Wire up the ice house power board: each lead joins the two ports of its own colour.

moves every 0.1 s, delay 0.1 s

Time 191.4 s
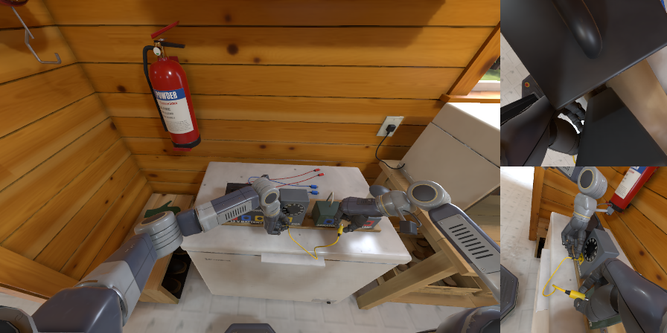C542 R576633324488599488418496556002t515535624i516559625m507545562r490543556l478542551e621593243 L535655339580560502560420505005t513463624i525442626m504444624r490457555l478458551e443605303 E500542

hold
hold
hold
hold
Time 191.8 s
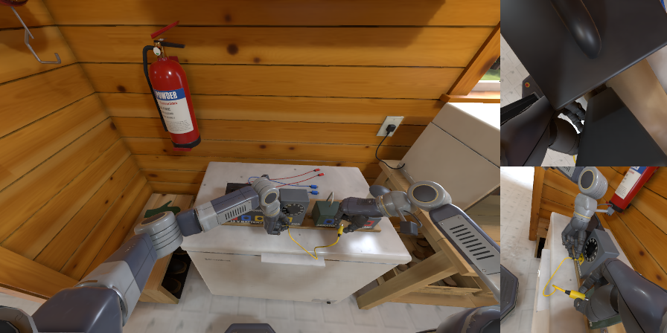C542 R576633323488599488418496556002t515535624i516559625m507545562r490543556l478542551e621593242 L535655339580560502560420505005t513463624i525442626m504444624r490457555l478458551e443605303 E500542

Lt505477490i496514494m501510495r500500501l500500501
Lt503490496i498505497m501501499r500502504l500500503
Rt500509497i501493498 Lt502505500i500495499m501492501r500502507l501502507
Lt502511501i500491500m501489502r500502508l501502504
Lt502512501i500491500m501489501l500501502
Lt500508501i499495500r500501503l500500502
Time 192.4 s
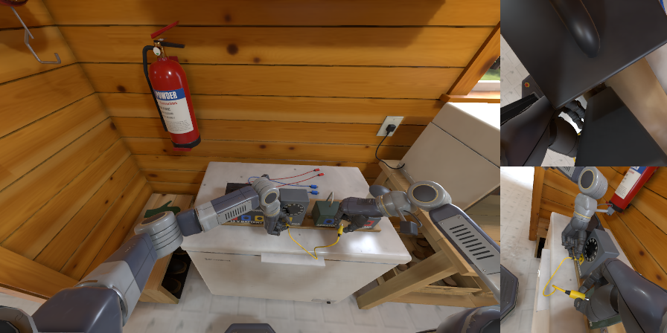C542 R576633323488599488418496556002t515536624i516559625m507545562r490543556l478542551e621593242 L535655339580560502560420504015t515467624i524437625m506437625r490459562l479460556e443605303 E500542

Lt500502500m500499500r500500502
hold
R498500498500500501500 L496498498l500500501
R495501498 L492494498
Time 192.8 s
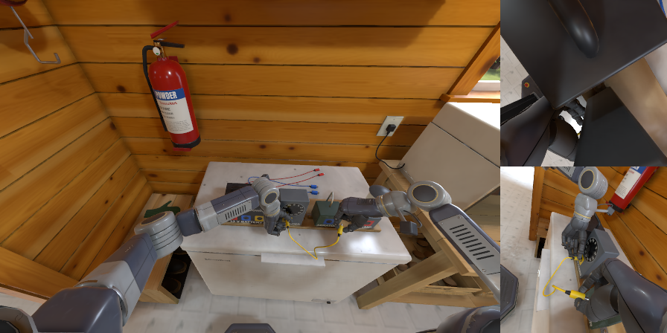C542 R576633323488599488418496556001t515536624i516559625m507545562r490543556l478542551e621593242 L535655339580560502560420504027t515474624i524432625m506432625r490460566l478460558e443605303 E500542

R492502498501499502500 L489492499
R491502497501498502500 L489492498l501501501
R489503496500498503500 L489492494
R487504496500499503500 L490492488501501499500
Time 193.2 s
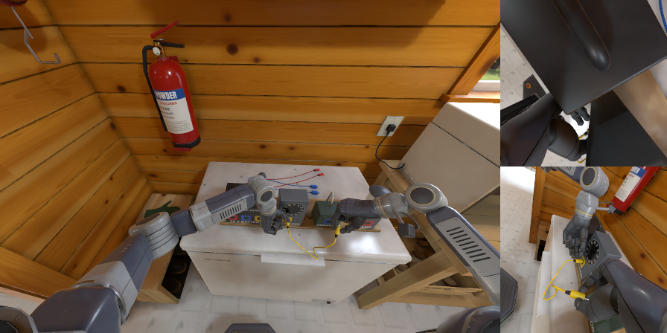C542 R573634323485598489417494555001t515536624i516559625m507545562r490543556l478542551e620594242 L531652339580560502560420504027t515474624i523432625m506433625r490460566l478460559e439605302 E500542

R481506495501498505500 L488492482501502498500
R473510493501496508500 L484490476501504497500e477507490
R465513491501495511500 L481489473501506496500e474508487
R459515491502495512500 L481489473501508494500e474510483
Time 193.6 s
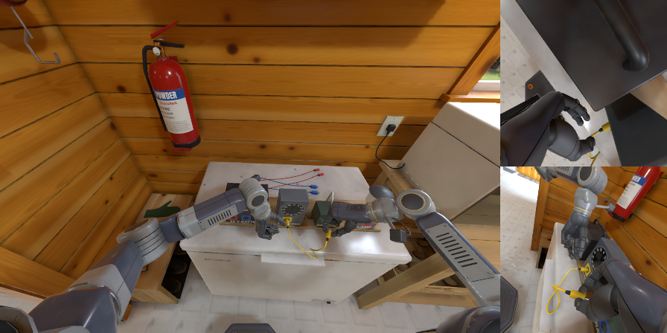C542 R565637321477597489416486552001t515536624i516559625m507545562r490543556l478542551e617600241 L526649331582558500558418501027t515474624i523432625m506433625r490460566l479461560e431608299 E500542

R459516491502495512500 L484491475501509494500e477510482
R462515491502495512500 L487493479502509494500e481509483
R468513492502495510500 L492495482502508494500e485508484
R474510494501496507500 L496497485501508494500
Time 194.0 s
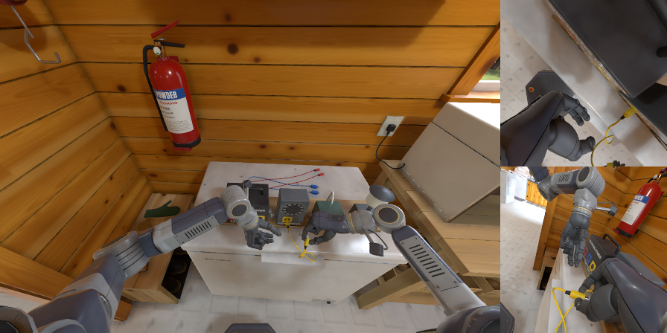C542 R547644317461591489416469545001t515536624i516559625m507545562r490543556l478542551e610611240 L520644321586550491550414492027t515474624i523432625m506433625r490460566l479461560e422612291 E500542

R481506495500498505500 L502500487501508494500
R489504497500499503500 L509503487501508494500
R496502498 L515504488501507495500
L518505490501505497500
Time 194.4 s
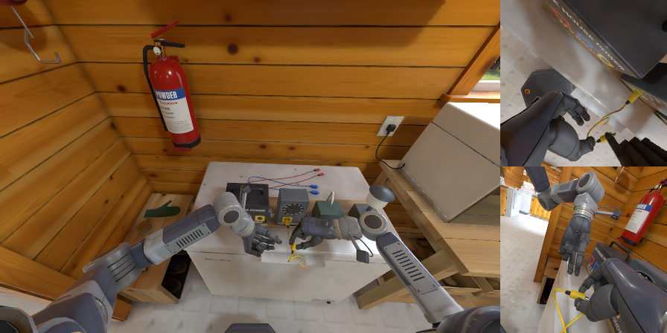C542 R538647315454588488417462541001t515536624i516559625m507545562r490543556l478542551e605616240 L521644314589543482540410485027t515474624i523432625m506433625r490460566l479461560e419615286 E500542

R500499499 L513504494501503498500
L505502498
L500500499
hold
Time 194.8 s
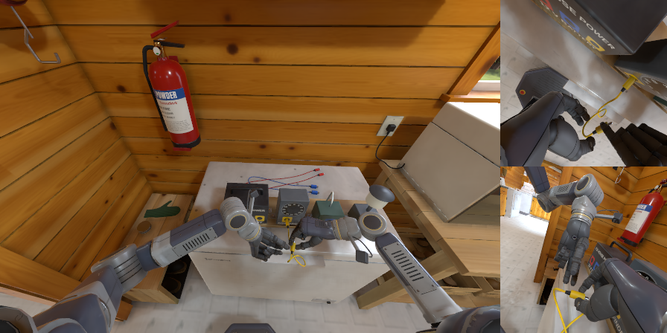C542 R538647315453588488417462541001t515536624i516559625m507545562r490543556l478542551e605616240 L526646312589540477536409482027t515474624i523432625m506433625r490460566l479461560e422617286 E500542

hold
hold
L506502499500497501500
L512504499501495501500e508499505
